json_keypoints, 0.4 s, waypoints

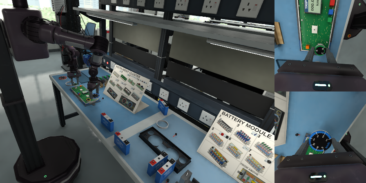R 391 -161 102, 0 0 -100, -87 -50 0, 79. L 366 169 70, 0 0 -100, -100 0 0, 39. Base. Camera -111 -1172 764, 61 63 -48, 75 -66 9
{"right": {"points": [390.8, -161.2, 222.2, 433.7, -136.1, 102.3, 348.1, -185.5, 102.1]}, "left": {"points": [366.9, 169.5, 189.8, 336.8, 169.6, 69.9, 395.9, 169.3, 69.6]}, "base": [0.0, 0.0, 0.000]}

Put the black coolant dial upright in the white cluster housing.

{"right": {"points": [391.2, -160.4, 222.5, 429.7, -138.7, 102.4, 352.1, -182.6, 102.6]}, "left": {"points": [368.2, 171.3, 184.0, 343.1, 171.2, 64.1, 392.1, 171.0, 63.9]}, "base": [-0.1, 0.3, 0.000]}
